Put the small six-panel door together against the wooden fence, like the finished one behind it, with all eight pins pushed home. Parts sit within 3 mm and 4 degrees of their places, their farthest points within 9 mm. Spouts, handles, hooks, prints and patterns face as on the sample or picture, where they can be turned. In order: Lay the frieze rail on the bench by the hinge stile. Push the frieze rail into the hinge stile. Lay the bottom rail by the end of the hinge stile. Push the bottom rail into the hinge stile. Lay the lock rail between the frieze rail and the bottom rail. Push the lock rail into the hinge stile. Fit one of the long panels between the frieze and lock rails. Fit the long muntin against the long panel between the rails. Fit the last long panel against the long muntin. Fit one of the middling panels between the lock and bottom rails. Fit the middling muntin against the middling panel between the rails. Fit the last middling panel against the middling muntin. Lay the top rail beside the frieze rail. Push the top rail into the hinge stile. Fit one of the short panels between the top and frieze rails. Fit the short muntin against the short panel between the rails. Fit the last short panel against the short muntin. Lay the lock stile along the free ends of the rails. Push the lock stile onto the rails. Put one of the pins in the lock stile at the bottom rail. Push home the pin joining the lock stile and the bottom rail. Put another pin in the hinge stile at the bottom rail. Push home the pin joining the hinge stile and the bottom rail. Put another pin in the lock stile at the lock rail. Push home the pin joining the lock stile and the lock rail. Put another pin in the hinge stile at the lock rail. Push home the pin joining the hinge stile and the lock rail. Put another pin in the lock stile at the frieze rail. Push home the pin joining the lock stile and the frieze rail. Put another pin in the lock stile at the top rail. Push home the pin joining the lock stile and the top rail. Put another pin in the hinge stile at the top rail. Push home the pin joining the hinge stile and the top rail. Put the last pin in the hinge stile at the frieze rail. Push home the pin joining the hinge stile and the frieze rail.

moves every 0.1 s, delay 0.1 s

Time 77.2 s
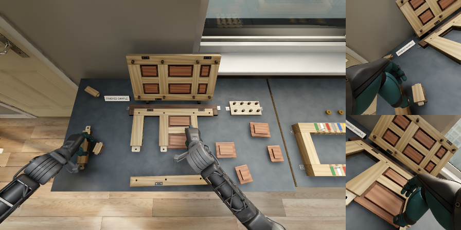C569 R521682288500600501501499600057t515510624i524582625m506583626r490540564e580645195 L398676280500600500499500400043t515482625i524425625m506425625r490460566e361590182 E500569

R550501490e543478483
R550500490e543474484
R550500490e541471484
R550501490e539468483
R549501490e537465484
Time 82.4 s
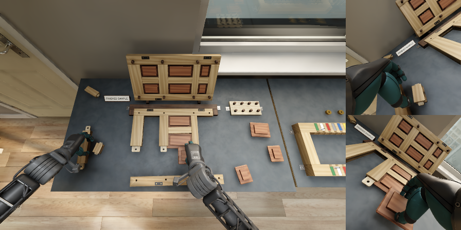C569 R514678269500600502500498600043t515516624i523574626m507574625r490542556e580641179 L398676280500600500499500400043t515482625i524425625m506425625r490460566e361590182 E500569

R449499492e477512527
R450500493e478511530
R450500493500500500500e468508520
R448500491e460504510
R448502491
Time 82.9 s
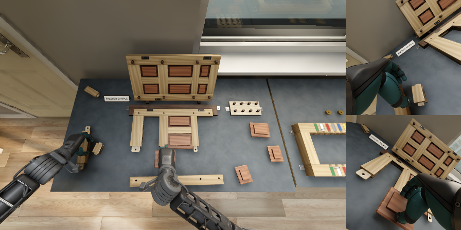C569 R486678266500600502501498600043t515516624i523574626m507574625r490542556e563647190 L398676280500600500499500400043t515482625i524425625m506425625r490460566e361590182 E500569

R453506493e467500514
R469517496e485502519
R486526499e498502513
R497526499500500500500e503501505
R500519499
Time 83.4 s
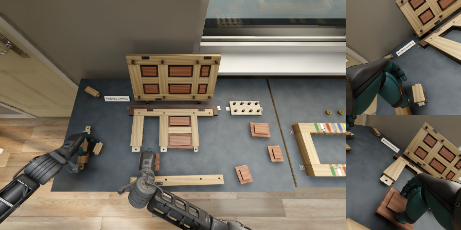C569 R469687263500600502501498600043t515516624i523574626m507574625r490542556e550647196 L398676280500600500499500400043t515482625i524425625m506425625r490460566e361590182 E500569

R501510500
hold
R501503500
hold
R501503501
R500502506
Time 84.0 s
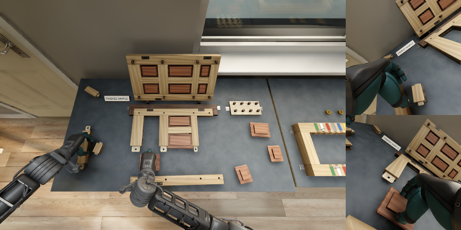C569 R469690263500600501501499600043t515515624i523574626m507574625r490542556e551647197 L398676280500600500499500400043t515482625i524425625m506425625r490460566e361590182 E500569

R500501512
R500501517e500502517
R501501519e503502524
R501501520e502501521
R501501521e499500517
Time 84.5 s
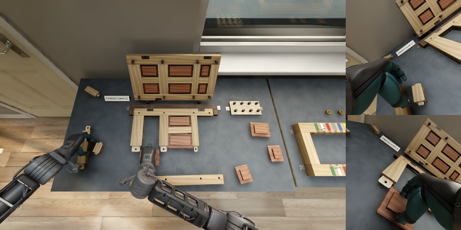C569 R469690270500600501501499600043t515515624i523573626m507574625r490542556e551648203 L398676280500600500499500400043t515482625i524425625m506425625r490460566e361590182 E500569

R500501525e501499526
R501501531e501498531
R501501537e500497532
R501501539e500495536
R501501540e500493538
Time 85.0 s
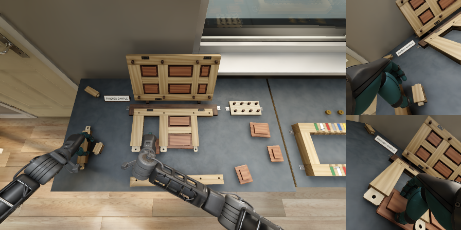C569 R468690285500600501501499600043t514515624i523573626m507573625r490542556e550647217 L398676280500600500499500400043t515482625i524425625m506425625r490460566e361590182 E500569

R501501541e501491539
R500501540e499489537
R501501539e500486537
R501501535e501485535
R501501530e501486530
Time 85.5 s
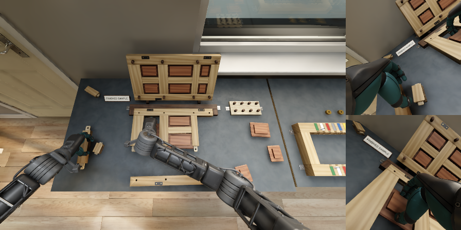C569 R469690306500600501501499600043t515515624i523573626m507573625r490542556e550642237 L398676280500600500499500400043t515482625i524425625m506425625r490460566e361590182 E500569

R500501522e500489522
R500501515e500493514
Re500496507
R501501502
hold
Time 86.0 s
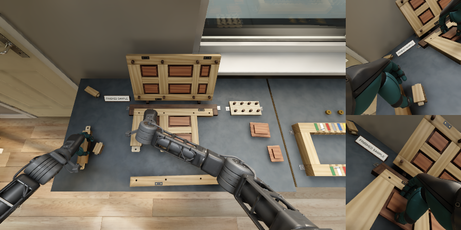C569 R469690314499600501501499600043t515515624i523573626m507573625r490542556e551637248 L398676280500600500499500400043t515482625i524425625m506425625r490460566e361590182 E500569

hold
R501502500501500499500t502512499i500495499m499495499r500501499
R502502499t500504500i500498500m500498500r500501500
Rt500499500i500501500m500501500r500499500
R502500499t500497500i500503500m500503500r500499501
R502490499500500500500t500495500i500505500m500505500
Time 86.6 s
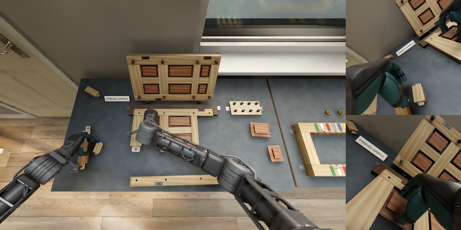C569 R469690314500600502501498600046t515513625i524574626m507574625r490542556e551637248 L398676280500600500499500400043t515482625i524425625m506425625r490460566e361590182 E500569

R502478499499500500500t499495500i500508500m500509500r500499504
R509471497t500499500i500506500m500506500r500499505
R521472494499500500500t500502500i500503500m500503500r500498506
R536483490r500499505
R546494487r500500504e544505490
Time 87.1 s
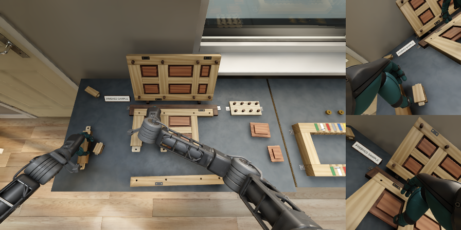C569 R476678313500600501501499600057t515511625i524582626m507582625r490540563e556637248 L398676280500600500499500400043t515482625i524425625m506425625r490460566e361590182 E500569

R551500485e549503487
R552500486
R551500486499500500500r500500501
R551500486
R551500487
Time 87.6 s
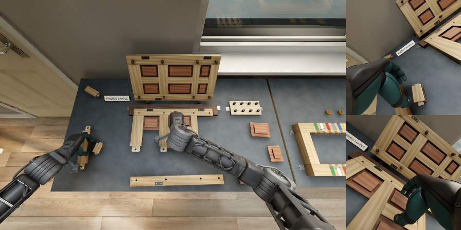C569 R503677305500600500501500600056t515512625i524582626m507582625r490540566e581638239 L398676280500600500499500400043t515482625i524425625m506425625r490460566e361589182 E500569

R551500486e548485480
R551500486e548480480
R552500487e547477478
R552501487e545473477
R551501486e543468477
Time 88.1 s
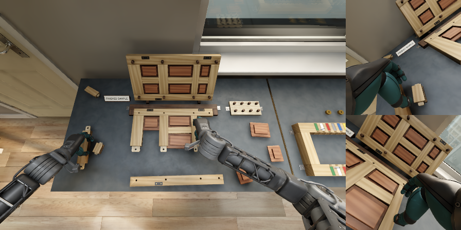C569 R530676297500600500501500600056t515512625i524582626m507582625r490540566e607629227 L398676280500600500499500400043t515482625i524425625m506425625r490460566e361589182 E500569

R551500486e541462477
R551500486e539457479
R552500486499501500500
R552500487
R552500487
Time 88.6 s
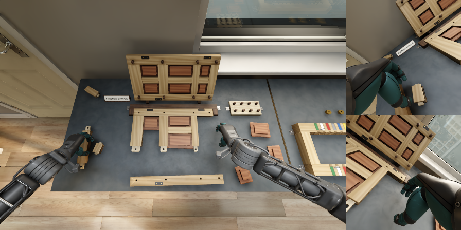C569 R558676289500600500501500600056t515512625i524582626m507582625r490540566e629608215 L398676280500600500499500400043t515482625i524425625m506425625r490460566e361589182 E500569

R551500486
R552500486
R551499487
R548499488
R542500488
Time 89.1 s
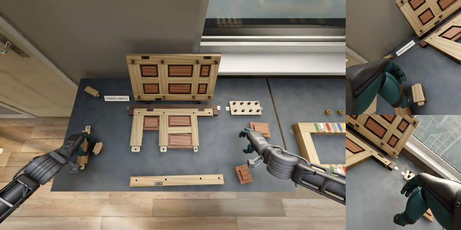C569 R585676282500600500501500600056t515512625i524582626m507582625r490540566e640575210 L398676280500600500499500400043t515482625i524425625m506425625r490460566e361589182 E500569

R532500491
R522500494
R511500497
hold
hold
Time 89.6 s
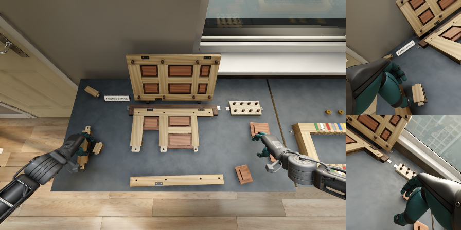C569 R598676278500600500501500600056t515512625i524582626m507582625r490540566e640560211 L398676280500600500499500400043t515482625i524425625m506425625r490460566e361589182 E500569

hold
B500499495
B500499481
B500499463
B500499450
B500499446
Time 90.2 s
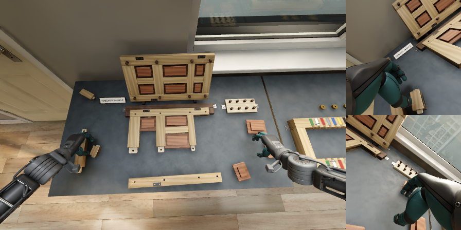C569 R598676278500600500501500600056t515512625i524582626m507582625r490540566e640560211 L398676280500600500499500400043t515482625i524425625m506425625r490460566e361589182 E500569

B500499451
B500500465
B500500485
hold
hold
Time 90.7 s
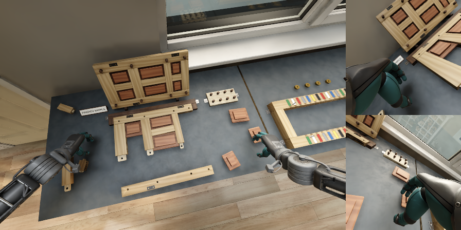C569 R598676278500600500501500600056t515512625i524582626m507582625r490540566e640560211 L398676280500600500499500400043t515482625i524425625m506425625r490460566e361589182 E500569

hold
hold
L492501508500501500500t500502500i500497501m500497500e498500505
L483501517500503500500e496500511
L475501526500504500500i500498500e495502517
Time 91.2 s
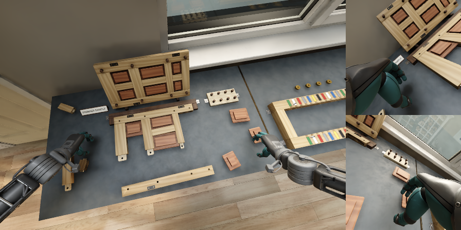C569 R598676278500600500501500600056t515512625i524582626m507582625r490540566e640560211 L397676281500600500498500400044t515483625i524424625m506424625r490460566e361590183 E500569

L470502531500505500500e495503522
L467502534500506500500e493499528
L467502535500506500500e489486538
L472501529500505500500e489479538
L479500521500503500500e492477532
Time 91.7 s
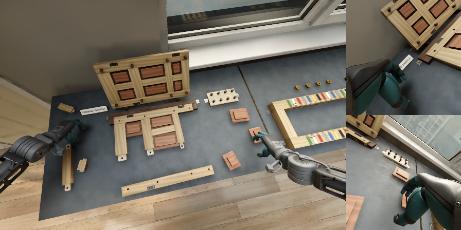C569 R598676278500600500501500600056t515512625i524582626m507582625r490540566e640560211 L381677298501600500489500401047t515484625i524422625m506422625r490460566e357587197 E500569

L485502515500502500500e495481529
L485502514500502500500e497488520
L480500518500503501500e501507510
L476501523500504501500e507533501
L475501527500504500500e513550501
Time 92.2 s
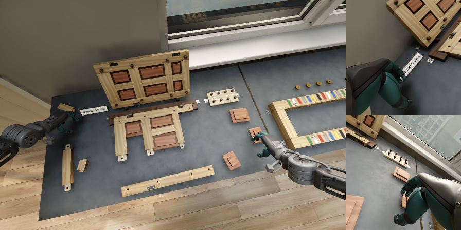C569 R598676278500600500501500600056t515512625i524582626m507582625r490540566e640559211 L371677308500600500483500401047t515484625i524422625m506422625r490460566e355581209 E500569

L473502530500505500500e517551510
L467501534500506500500
L464501537500506501500
L463501538501506501500
L466504535501506501500
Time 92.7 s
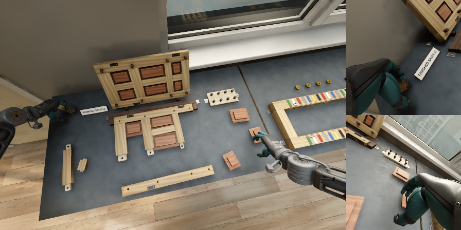C569 R598676278500600500501500600056t515512625i524582626m507582625r490540566e640560211 L355679325501600499474500403047t515484625i524422625m506422625r490460566e364605219 E500569

L471508530500505501500
L479511521500503501500
L488514511
L494513503500501502500
hold
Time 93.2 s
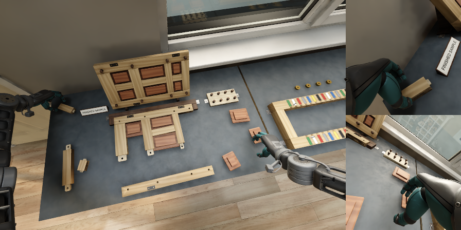C569 R598676278500600500501500600056t515512625i524582626m507582625r490540566e640560211 L343684338501600500467500406047t515484625i524422625m506422625r490460566e376609244 E500569

L498501501
L498500500500499500500
hold
hold
hold
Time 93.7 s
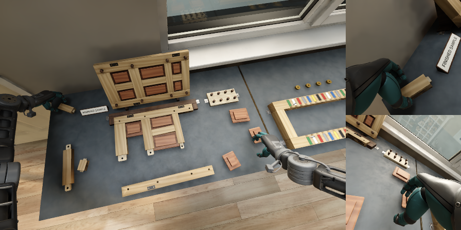C569 R598676278500600500501500600056t515512625i524582626m507582625r490540566e640560211 L343686338500600500466500406047t515484625i524422625m506422625r490460566e377609246 E500569

hold
L498500500
hold
hold
hold
L509504497501500500500
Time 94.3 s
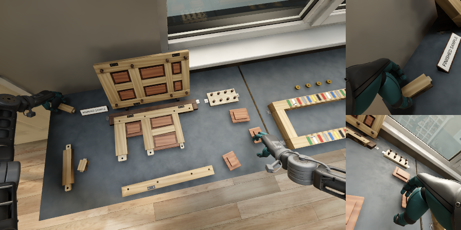C569 R598676278500600500501500600056t515512625i524582626m507582625r490540566e640560211 L342686338500600500466500406047t515484625i524422625m506422625r490460566e377609246 E500569

L517508495502500500500
L515512494502500499500
L508513498
L503508501
hold
